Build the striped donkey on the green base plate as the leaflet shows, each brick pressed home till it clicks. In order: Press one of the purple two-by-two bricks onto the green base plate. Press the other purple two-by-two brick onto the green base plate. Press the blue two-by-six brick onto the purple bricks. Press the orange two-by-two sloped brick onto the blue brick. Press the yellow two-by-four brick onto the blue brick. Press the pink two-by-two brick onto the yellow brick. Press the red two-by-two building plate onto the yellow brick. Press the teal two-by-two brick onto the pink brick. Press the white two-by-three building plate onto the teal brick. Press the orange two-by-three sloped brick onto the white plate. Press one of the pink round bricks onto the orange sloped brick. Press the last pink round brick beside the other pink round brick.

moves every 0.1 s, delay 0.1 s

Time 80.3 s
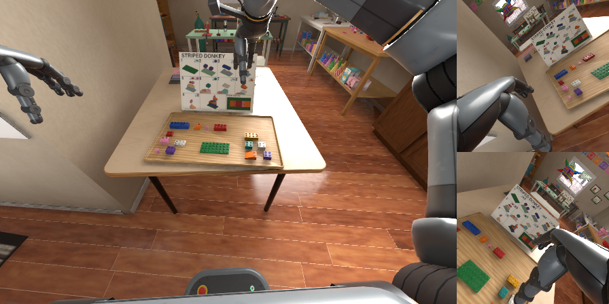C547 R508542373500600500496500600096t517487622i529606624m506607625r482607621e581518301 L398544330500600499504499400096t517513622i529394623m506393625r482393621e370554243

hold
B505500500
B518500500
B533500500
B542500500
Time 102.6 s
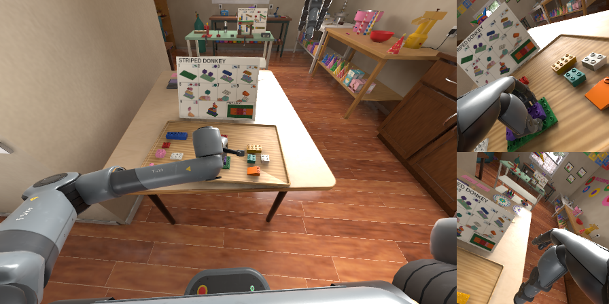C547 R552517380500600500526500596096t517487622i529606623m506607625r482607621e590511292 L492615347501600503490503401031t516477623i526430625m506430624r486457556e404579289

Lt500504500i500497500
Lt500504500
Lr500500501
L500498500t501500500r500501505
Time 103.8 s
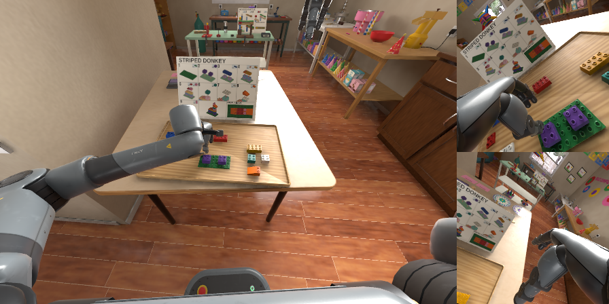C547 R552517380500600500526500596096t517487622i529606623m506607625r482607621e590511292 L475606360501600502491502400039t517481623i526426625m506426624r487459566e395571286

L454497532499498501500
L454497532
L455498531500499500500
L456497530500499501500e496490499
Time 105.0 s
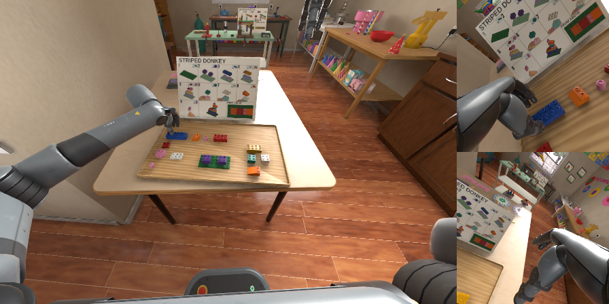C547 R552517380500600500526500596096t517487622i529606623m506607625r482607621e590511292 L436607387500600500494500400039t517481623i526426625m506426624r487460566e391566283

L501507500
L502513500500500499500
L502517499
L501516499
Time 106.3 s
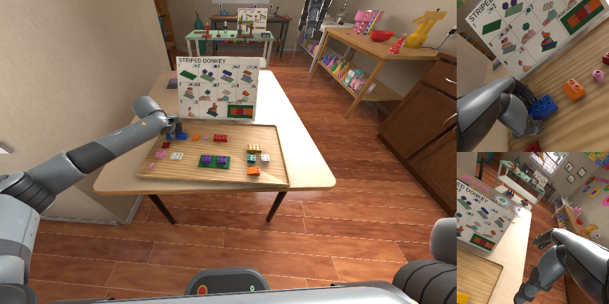C547 R552517380500600500526500596096t517487622i529606623m506607625r482607621e590511292 L437617387501600500494500400033t517478623i526430625m506429624r487460566e391570282

Lt500497500i500505500m500505500
Lt500497500i500505500m500505500
Lt500502500i500502500m500499500
Lt500489498i500504499m500504498r500500499
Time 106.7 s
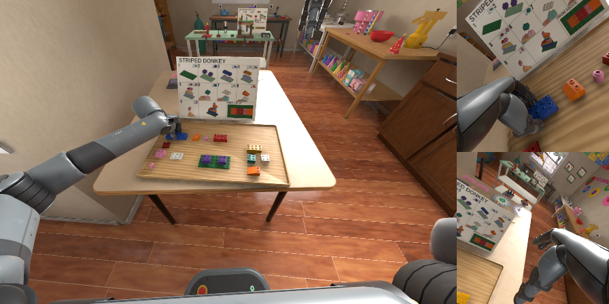C547 R552517380500600500526500596096t517487622i529606623m506607625r482607621e590511292 L437617387501600500494500400029t517478624i525433625m506432625r487460566e391570282

Lt502476494i499509497m500509496r500500497
Lt503467489i499514495m500515494
Li499515495r500500497
L500496499i499517495m500517494r500500497
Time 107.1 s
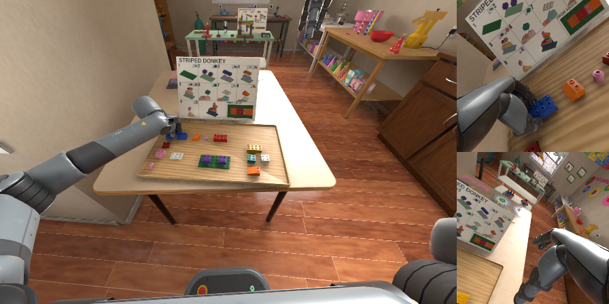C547 R552517380500600500526500596096t517487622i529606623m506607625r482607621e590511292 L437617387501600500494500400026t517475623i525433624m506432624r487459563e391570282

L502488498t504470489
L509482493r500500497
L520480484r500500497
L528481476
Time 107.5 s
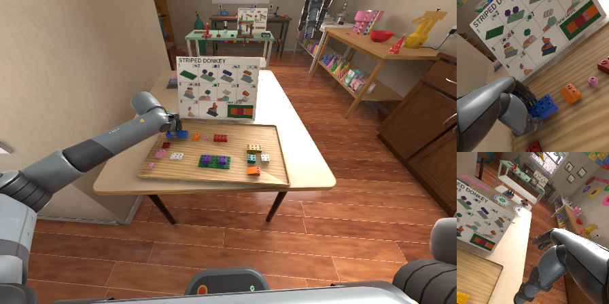C547 R552517380500600500526500596096t517487622i529606623m506607625r482607621e590511292 L441610383501600500494500400026t517475623i525433625m506433625r487459560e390568282

L534484471500501500500r500499497e497495499
L537487469
L538488469499501500500
L539490469499501500500r500499499
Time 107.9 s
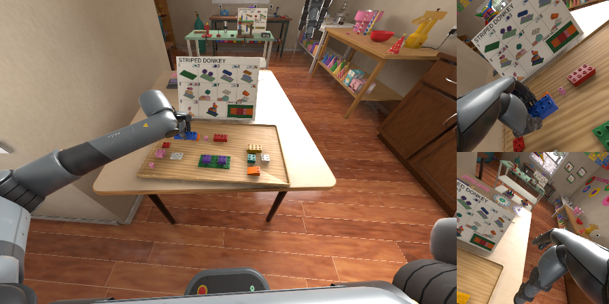C547 R552517380500600500527500596096t517487622i529606623m506607625r482607621e590511292 L456604371501600501493501400025t517475623i525433625m506433625r487458557e390567282

L539492469
L538495469499501500500
L537498469
L535501472
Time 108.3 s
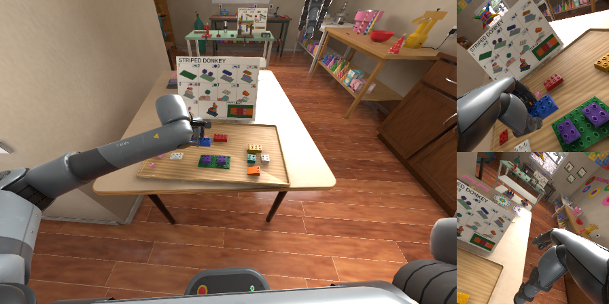C547 R552517380500600500526500596096t517487622i529606623m506607625r482607621e590511292 L473601357500600500492500400025t517475623i525433625m506433625r486458556e394569285

L530503476
L522506482500501500500e509504506
L515509487e506503504
L509510493
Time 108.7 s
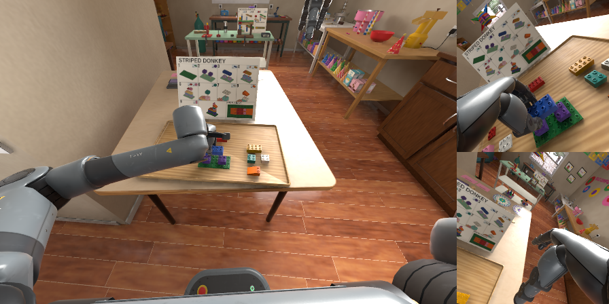C547 R552517380500600500527500596096t517487622i529606623m506607625r482607621e590511292 L483604349500600500491500400025t517475623i525433625m506433625r486458556e398572288

L504510497
L501508499
hold
hold
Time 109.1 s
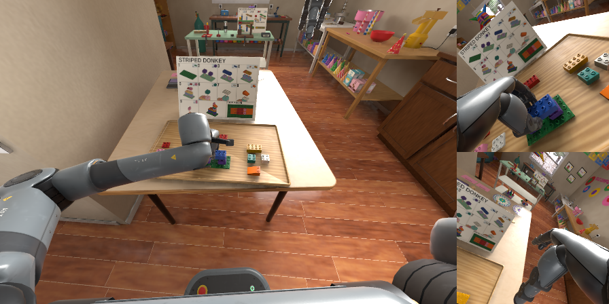C547 R552517380500600500527500596096t517487622i529606623m506607625r482607621e590511292 L484606348500600500491500400025t517475623i525433625m506433625r486458556e398573287

hold
L500503501
L500506501501499500500
L500505500
L500503500
